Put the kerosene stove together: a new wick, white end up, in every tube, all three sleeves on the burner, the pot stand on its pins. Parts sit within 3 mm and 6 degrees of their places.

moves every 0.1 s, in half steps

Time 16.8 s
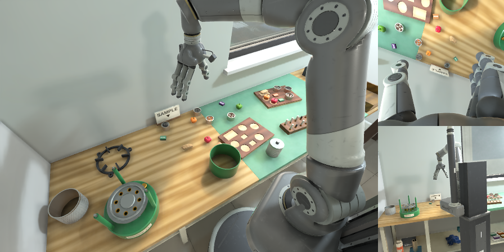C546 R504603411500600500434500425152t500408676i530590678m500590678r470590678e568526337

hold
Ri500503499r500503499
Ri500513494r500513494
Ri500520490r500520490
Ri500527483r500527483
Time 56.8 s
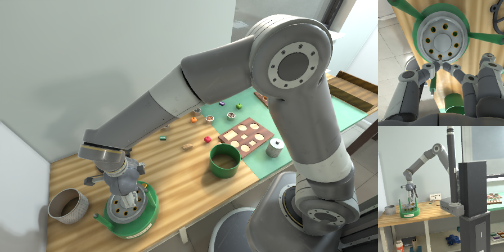C546 R450648312498600504478495597003t500486675i530603673m500512678r470603673e537530313

R500508496506500505500t500526487i500506496m500460475
R501510498m500460475r500505497
R502512501i500505497
R500516500r500503498
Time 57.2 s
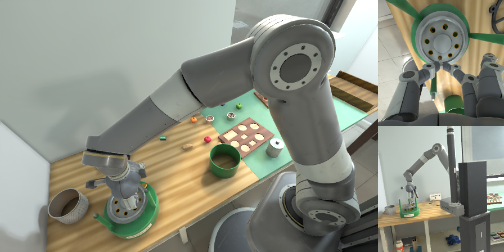C546 R450650311496600506478493597002t500487675i530605672m500512677r470607671e537529312

R500522500e491508509
R500528500e488510510
R500532500e488510507
R501532498
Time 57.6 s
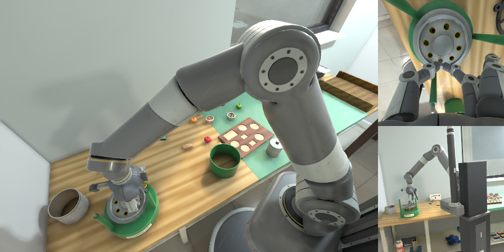C546 R450656311496600506478493597002t500487675i530608670m500512677r470608670e534532313

R501526498r500499501
R500518500
R500510500
hold
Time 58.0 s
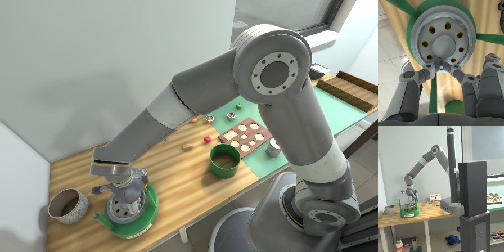C546 R450660311496600506478493597002t500487675i530608670m500512677r470606672e532533314

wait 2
R500498500t500513494m500478489
Rt500501500m500499500r500501500
R500496500t500499500m500501500
R500494500t500497500m500502500
R499486502t500496499m500502499r500500501
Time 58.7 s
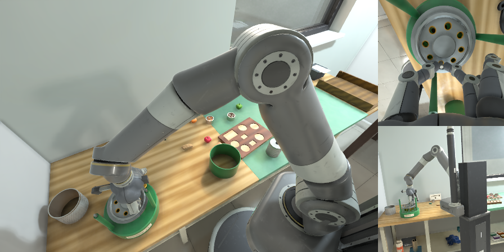C546 R450659311496600506478493597008t500484676i530608670m500515678r470606672e533533314

R500478504t500495499i500505497m500503499r500505497
R499478511t500496500i500507495m500503500r500511492
R498484517r500512491
R496492522i500511491r500507494
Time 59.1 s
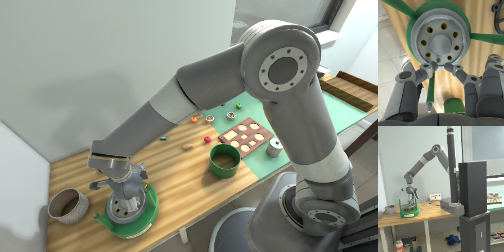C546 R449655313496600506478493597015t500480675i530613667m500518678r470613667e534531314

R497500521i500509492r500505496
R498512513i500509492r500505496
R500518504i500509492r500507495
R499514502t500499500i500507494m500501500r500505496
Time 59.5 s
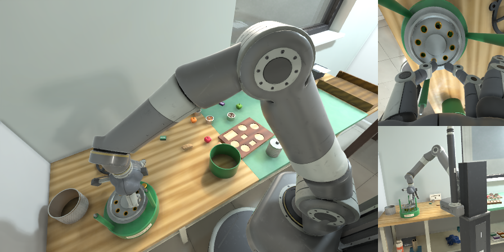C546 R449656316496600506478494597015t500479675i530620662m500518678r470617664e534532315

Ri500503497r500505495
Rt500499501i500504497r500506495
Rt500499501
R501504503i500503497
